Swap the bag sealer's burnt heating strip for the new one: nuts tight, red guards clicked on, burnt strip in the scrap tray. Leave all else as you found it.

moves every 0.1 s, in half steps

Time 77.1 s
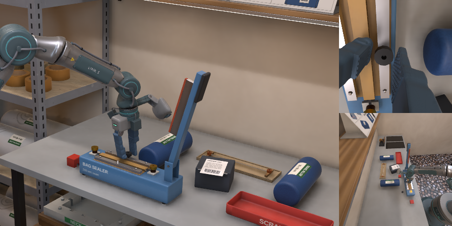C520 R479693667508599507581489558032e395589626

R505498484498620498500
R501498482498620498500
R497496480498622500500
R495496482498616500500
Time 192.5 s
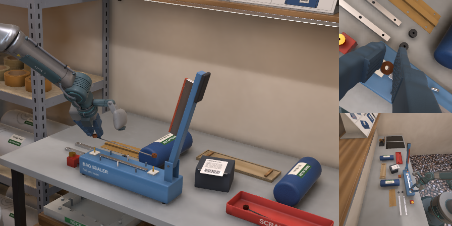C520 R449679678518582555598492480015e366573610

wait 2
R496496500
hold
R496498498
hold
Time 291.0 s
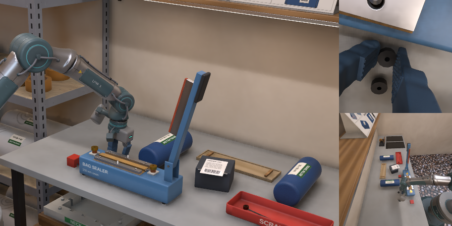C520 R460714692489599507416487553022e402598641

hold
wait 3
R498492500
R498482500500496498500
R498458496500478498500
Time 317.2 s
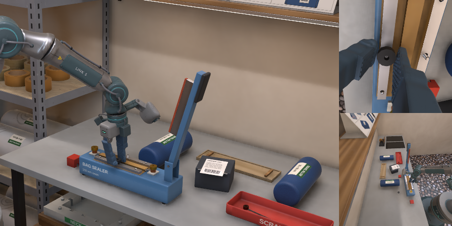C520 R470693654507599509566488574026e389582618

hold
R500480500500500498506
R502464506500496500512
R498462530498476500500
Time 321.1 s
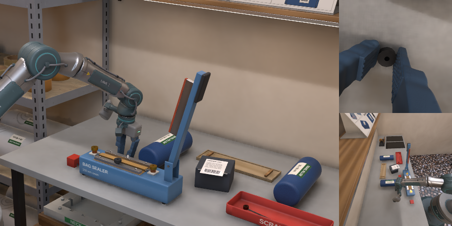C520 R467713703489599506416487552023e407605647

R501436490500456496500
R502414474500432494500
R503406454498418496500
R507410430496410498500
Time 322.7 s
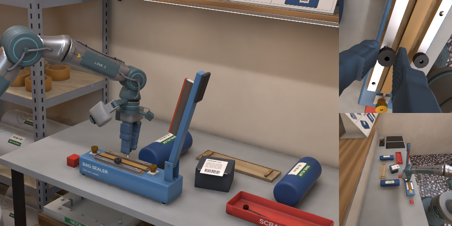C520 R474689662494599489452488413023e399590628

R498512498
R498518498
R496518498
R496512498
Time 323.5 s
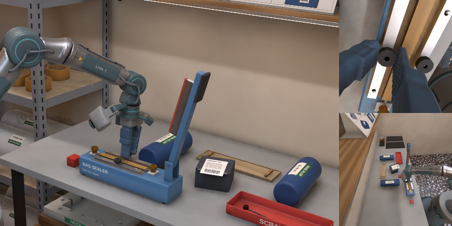C520 R474693662492599490442487420023e401591628

R489500511500620500500
R491500511502620500500
R495500514502622500500
R499500514502622500500
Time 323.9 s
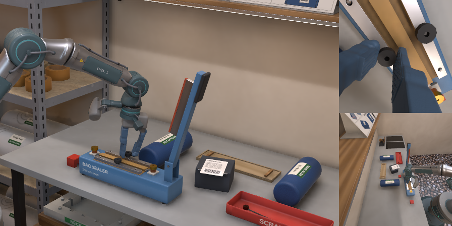C520 R473693664487599499401487493023e402591627

R501500512502622500500
R503500512502622500500
R507500511502622500500
R509500509502622500500
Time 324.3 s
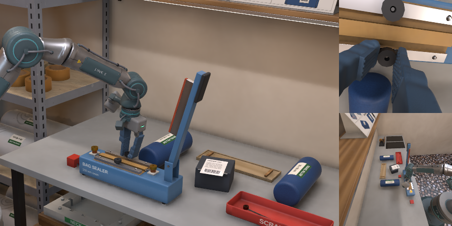C520 R474693667491599509432487572023e400590625

R510500505502622500500
R512500503500622500500
R512500499500620500500
R510500497500620498500
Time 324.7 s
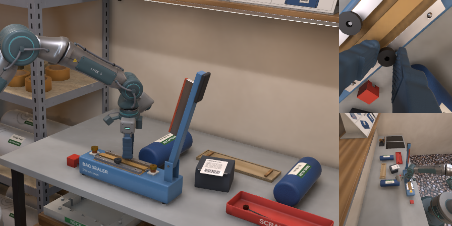C520 R476693667500599512513488599023e398588624

R511500493500622498500
R509500491500622498500
R507500488500622498500
R503500486500620498500
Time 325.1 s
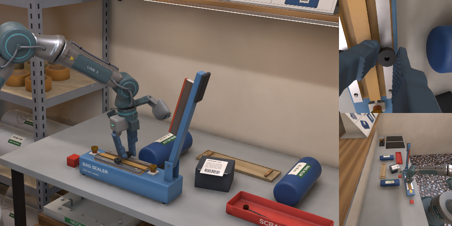C520 R479693666510599506584488553023e395587624

R501500486500620500500
R497500486500622500500
R495500486500622500500
R493500487500612500500
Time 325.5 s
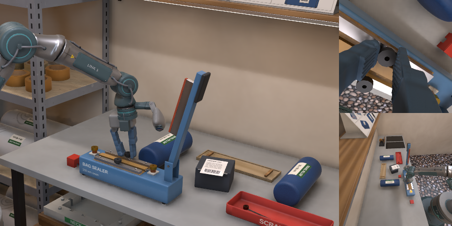C520 R479693663511599497594489469023e396587626

R495500492498572500500
R496500496498528500500
hold
hold
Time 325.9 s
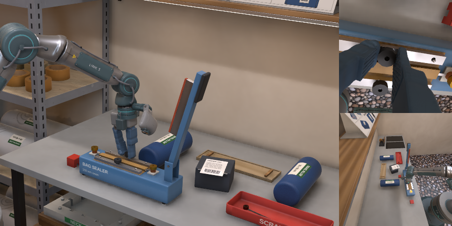C520 R478693662509599492580488441023e396588627

R498500498500500498510
hold
hold
R496496500500500500500
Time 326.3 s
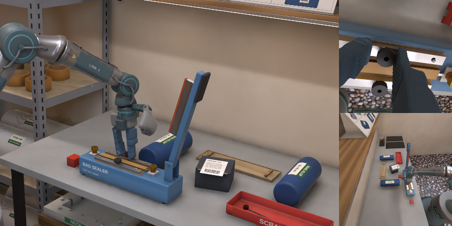C520 R479693662510599493580488441033e396588627

R498496500500492500500
R502496504500452500500
R507496509500406500500
R507496513500382500500
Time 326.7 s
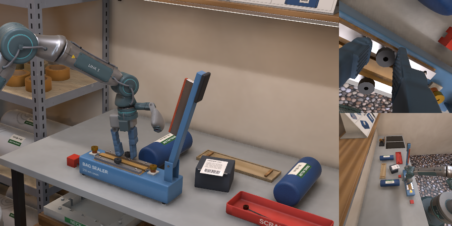C520 R480693663511599497598488482033e396587626

R503496514500378500500
R495496516502380500500
R491496515502380500500
R489498513502378500500
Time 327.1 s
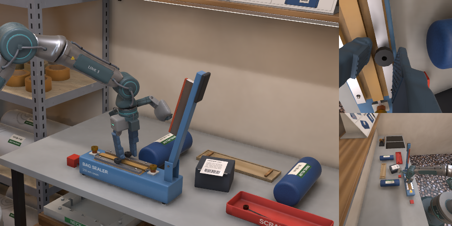C520 R479693667509599507576489564033e396587625

R485498511502378500500
R483498507502378500500
R482496505502380500500
R480496501502380500500
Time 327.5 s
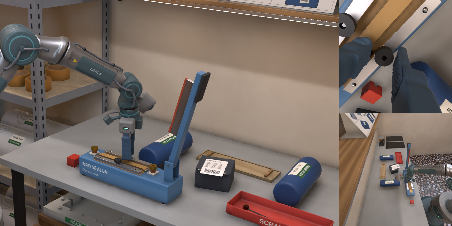C520 R476693668499599512499488599033e398588624

R480496497500378500500
R480498493500378500500
R483498491500380502500
R485498487500380502500
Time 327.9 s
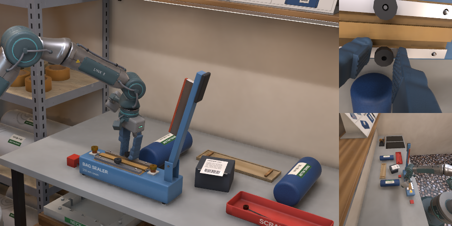C520 R473693667490599508422487562033e400590625

R489496485500378500500
R491498481500378500500
R495498482500380502500
R499498480498380502500
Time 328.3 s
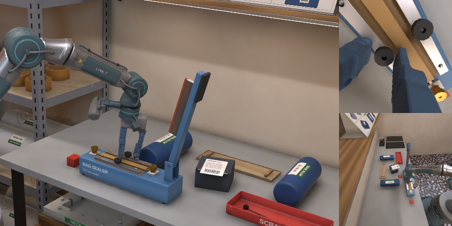C520 R472693663487599498403487479033e401591627

R503498482498380500500
R507496484500380500500
R509496487500380500500
R513498489498378498500
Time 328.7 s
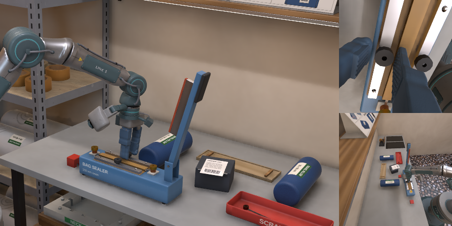C520 R474693660493599490455488411033e400591628

R513498493498384498500
R510496499498408500500
R506496502500438500467
R502496502500468498500
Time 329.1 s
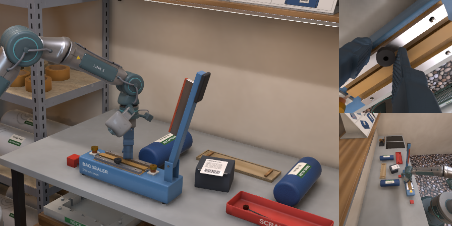C520 R476693661500599488513488402029e399590628

hold
R498496498
R498496498500510500500
R492496497500548500500
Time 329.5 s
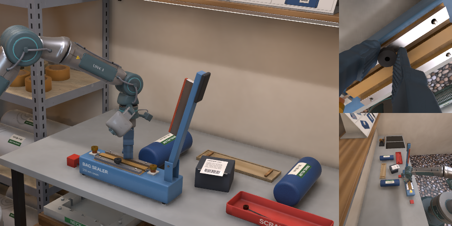C520 R476693661500599487510487401022e399590628

R488496499500590500500
R486496503500614500500
R486496505500618500500
R487496507500616500500
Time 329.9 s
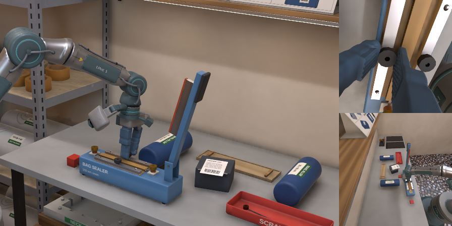C520 R474693662491599490435487425022e401591628

R489496509500614500500
R491496509500616500500
R495496512500616500500
R497496512502616500500
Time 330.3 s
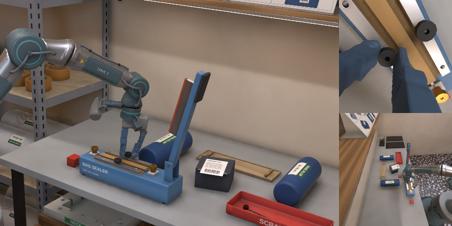C520 R473693664487599499401487499022e402592627

R499496512502616500500
R501496510500616500500
R505496510500614500500
R507496509500614500500
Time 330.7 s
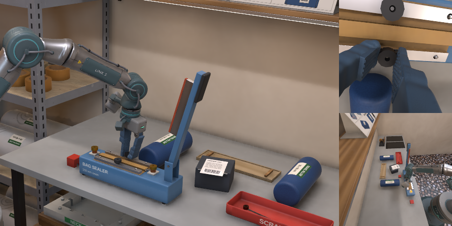C520 R474693667491599509433487573022e401590625

R508496507500616498500
R510496503500616498500
R510496501502614498500
R510496499500614498500
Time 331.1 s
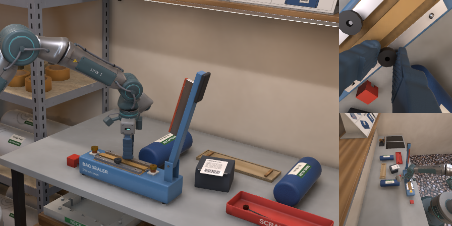C520 R476693667501599512510488599022e398588624

R510496497500616500500
R509496493500616500500
R507496490500616498500
R505496490500616498500
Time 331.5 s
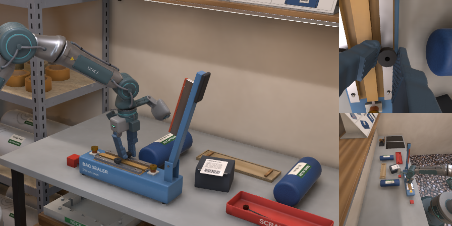C520 R478694666509599507581489557022e396587624

R503496488500616498500
R501496488500614500500
R499496486500614500500
R495496488500616498500
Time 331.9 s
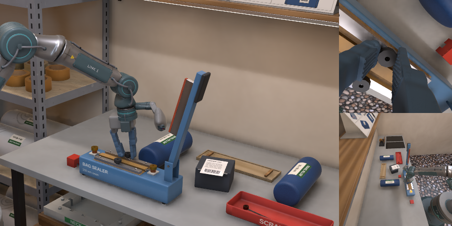C520 R479694663511599498597489478022e395587626

R495496488498608500500
R495496492498568500500
R498496496500526498500
hold
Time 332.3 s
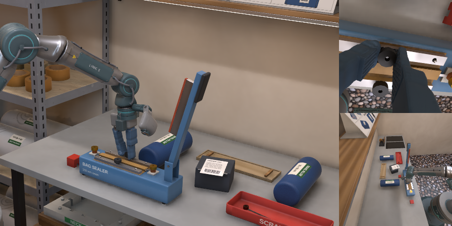C520 R478694662509599493580489441022e396588627

hold
R498496498500500500510
hold
hold
hold
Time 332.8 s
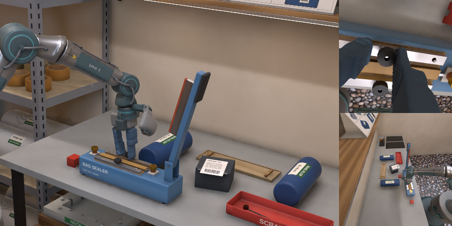C520 R478693662509599493580489441032e396588627

R500496500500492498500
R504498504500450498500
R507498509500406500500
R505496512500384500500
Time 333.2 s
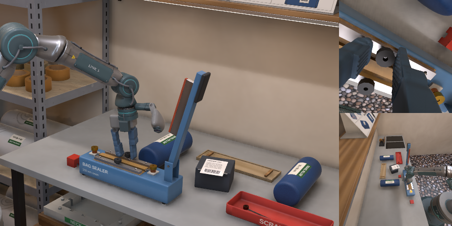C520 R480694663511599498598489481032e396588626

R501496514500380500500
R495496516500378498500
R493498516502378498500
R489498513502378500500
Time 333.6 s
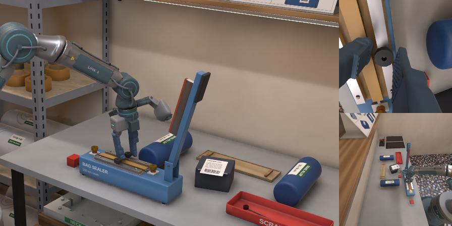C520 R479693667509599508576488564032e396587625

R485498511500378500500
R483496507500378500500
R482496505502380500500
R480498501502380502500
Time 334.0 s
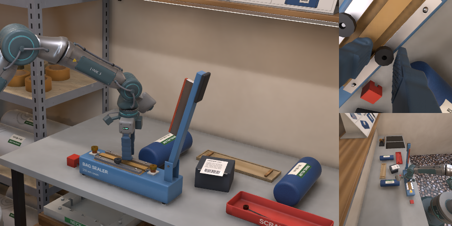C520 R476693668500599512499488599032e398588624

R478498496500378502500
R480496493500378500500
R483496491500380500500
R485498487500380502500
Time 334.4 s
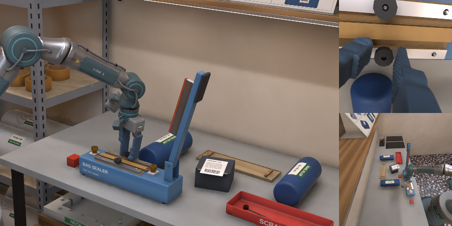C520 R472693667491599508422488562032e400589625

R489498485500378502500
R493498481500378502500
R495496482500380500500
R499498482500380500500
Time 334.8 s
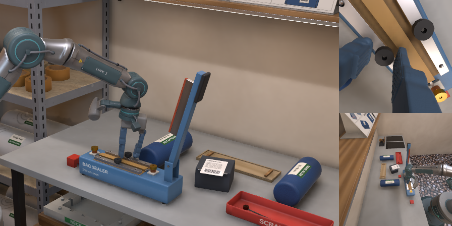C520 R472693664488599498403488478032e401591627

R503498482498380500500
R507498482498380500500
R509496487498380500500
R513496489500378500500
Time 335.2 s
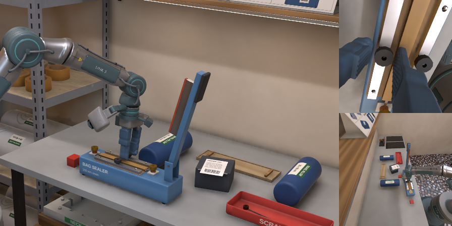C520 R474693661493599489455487411032e400591628

R515496493500384500500
R510498499498408498500
R506498504498438498468
R502496502500468498500
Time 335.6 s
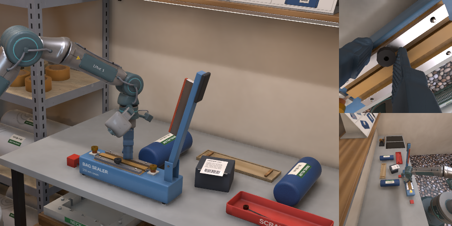C520 R476694661501599487514487402031e399590628

R500496500
hold
R496496498500510500500
R492496497500548500500
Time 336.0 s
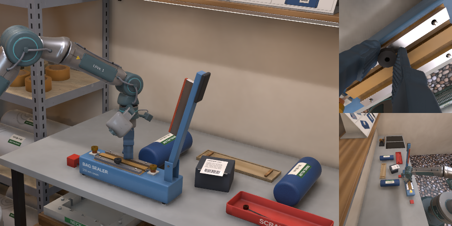C520 R476694661500599488510488401022e399590628

R486496499500590500500
R484496503500612500500
R486496505500616500500
R487496507500616500500
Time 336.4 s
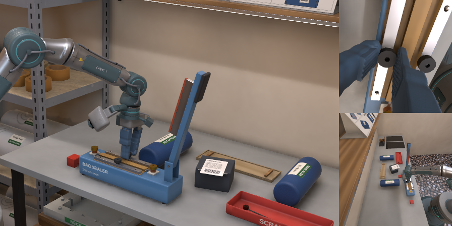C520 R474694662492599491435487425022e401591628

R489496509500616500500
R491496511500616500500
R493496512502614500500
R497496512502614500500
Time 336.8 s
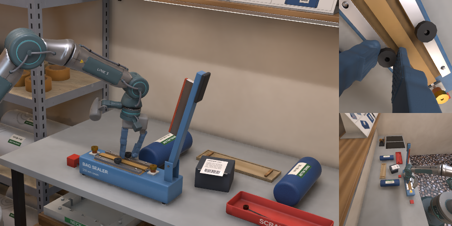C520 R473694664487599500401487498022e402591627

R499496512502616500500
R503496512502616500500
R505496510502614500500
R507496509500614500500
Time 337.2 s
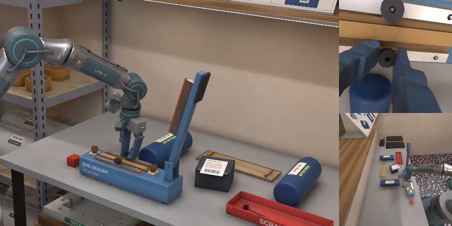C520 R474694666491599509433487573022e401590625

R510496507500616500500
R510496505502616500500
R512496503502616498500
R512496499500614498500
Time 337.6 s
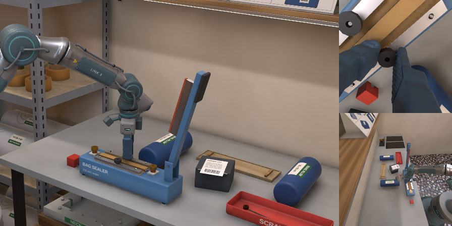C520 R476694667500599512511488599022e398588624

R510496497500614498500
R511496493500616498500
R509496491500616498500
R507496488500616498500
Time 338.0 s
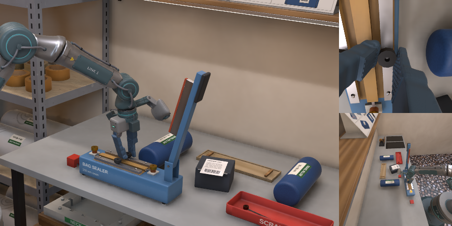C520 R478694666509599507581489558022e396587624

R505496486500616498500
R501496486500614498500
R499496486500614500500
R495496486500616500500
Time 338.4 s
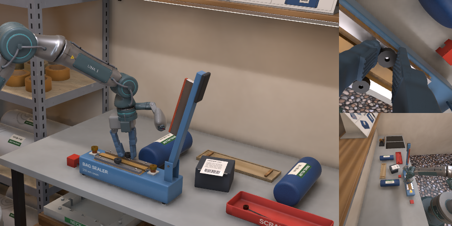C520 R479694663511599498597489478022e396587626

R493496487498608500500
R495496492498568500500
R496496496500526500500
hold
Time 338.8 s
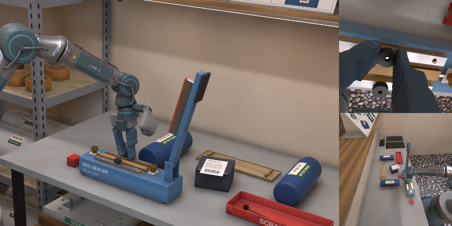C520 R478694662509599493580489441022e396588627

hold
R498496498500500500510
hold
hold
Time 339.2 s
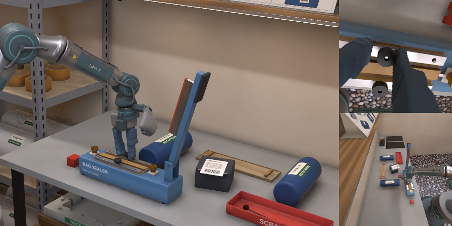C520 R478694662509599493580489441032e396588627

hold
R498498500500492500500
R504498504500450500500
R508496507500406498500
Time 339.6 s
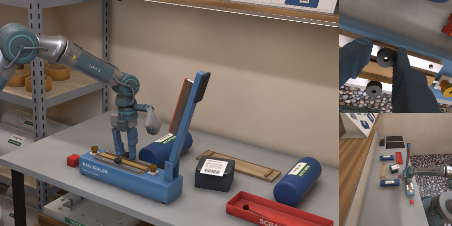C520 R479694663510599495592489461032e397588627

R505496510500384498500
R501496514500380500500
R497498518500378500500
R493498518502378500500
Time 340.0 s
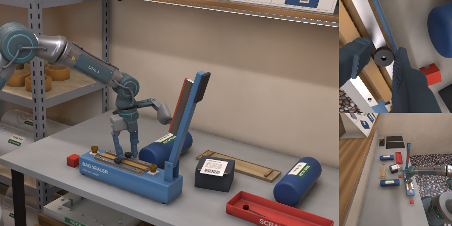C520 R480694666510599505588489546032e396587625

R487496513502378500500
R485496511502378500500
R483496507502380500500
R482498505502380500500
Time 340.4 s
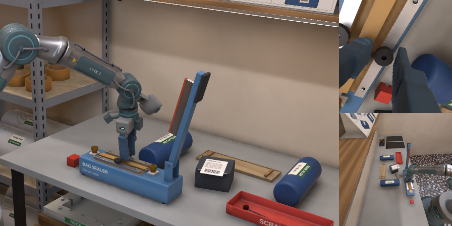C520 R477694668502599512521488597032e397588624

R480498501502378500500
R480498497500378500500
R482496493500380500500
R483496491500380502500
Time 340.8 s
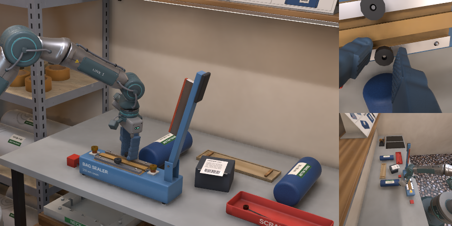C520 R473693668493599510438488577032e399589625

R485498487500378502500
R489498483500378502500
R491498481500380500500
R495498482500380500500
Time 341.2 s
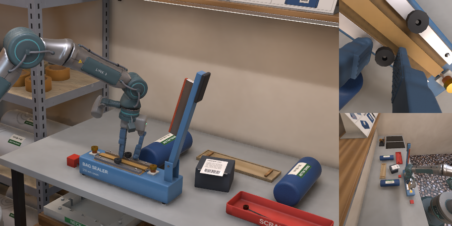C520 R472694664487599501401487500032e401591626

R499496482498380500500
R503496482498380500500
R507498484498378500500
R509498487498378500500
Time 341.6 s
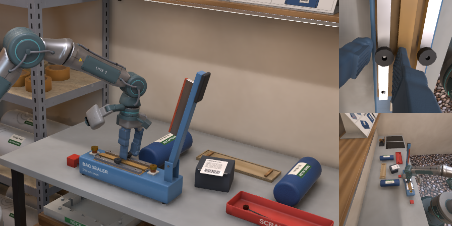C520 R473694661492599491437488423032e401591628

R513498489500380500500
R513496493500384500500
R510496499498408500500
R506496504498438498468
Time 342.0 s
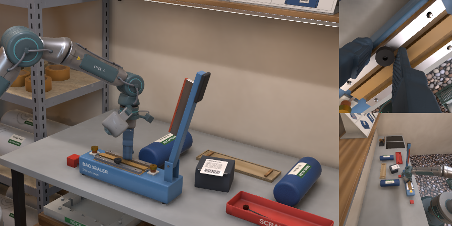C520 R476694660499599487506487401032e399590628

R502498502500470498500
hold
R498496498500500500500
R498496498500508500500
